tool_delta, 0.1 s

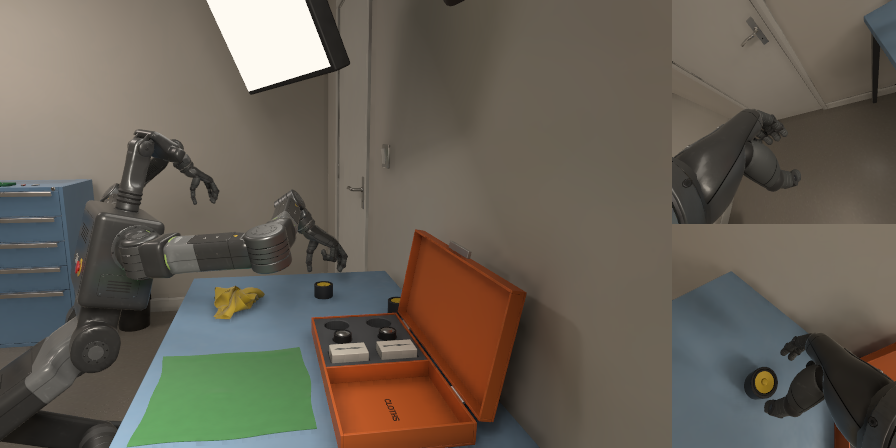R -32 393 1322, 0 100 0, 99 0 14, 75, tips 15 2 124, 24 92 125, 6 92 125, -10 40 66, -21 40 59. L -516 253 1756, 0 100 0, -83 0 -55, 57, tips 15 -11 124, 21 -83 126, 4 -83 125, -12 -84 122, -27 -85 109. Base. Camera 1267, 0 19 98, 100 0 0

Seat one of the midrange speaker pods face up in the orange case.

R500499510t500500500i500500500m500500500r500500500l500500500 L500500500500500500501t500500500i500500500m500499500r500500500 B500500500
